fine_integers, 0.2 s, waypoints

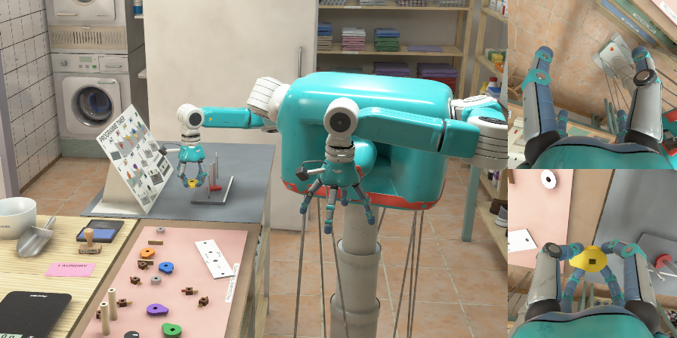R -61 -554 141, 1 0 -100, -97 26 -1, 38, tips 0 -26 123, 26 0 122, 0 26 122, -26 0 122. L 418 24 330, 0 0 -100, 0 -100 0, 126, tips 0 73 123, 73 0 123, 0 -73 123, -73 0 123. Base. Camera 1638 296 902, -87 -33 -35, -35 94 0
-6142,-55381,14125,-19068,24894,-154,3801,0,-2572,12268,2570,0,12247,0,2569,12222,-2564,0,12217,41803,2397,32978,-31413,-1,22,12610,0,7271,12312,7280,0,12308,0,-7279,12309,-7280,0,12308,0,0,0

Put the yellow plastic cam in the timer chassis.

-12469,-56356,14378,-17876,25815,-31,2306,0,-2056,12131,1771,0,12004,0,1770,12000,-1756,0,11987,41814,2404,32961,-31416,-2,12,12610,0,7274,12311,7281,0,12308,0,-7281,12307,-7280,0,12308,-11,-1,-2
